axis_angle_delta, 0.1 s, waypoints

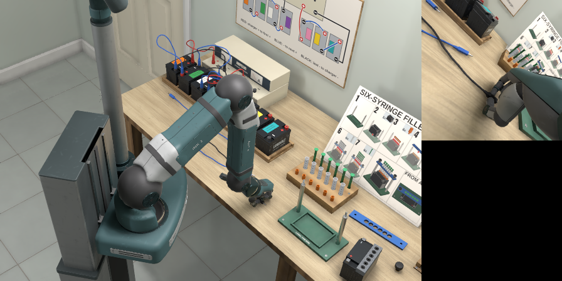R 357 345 775, 4 2 -100, 66 75 4, 0, tips 18 35 105, 19 57 107, 7 44 64. Base. Camera 411 -911 2226, -13 72 -68, 98 20 2

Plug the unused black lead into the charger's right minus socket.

position: 0.3 -0.1 0.1; rotation: -0.31 -0.57 0.76 30.6; gripper: 0.0; thumb: 0.0 0.4 -0.1; index: 0.0 -0.4 -0.1; middle: 0.0 0.0 -0.1
base: 0.0 0.0 0.0
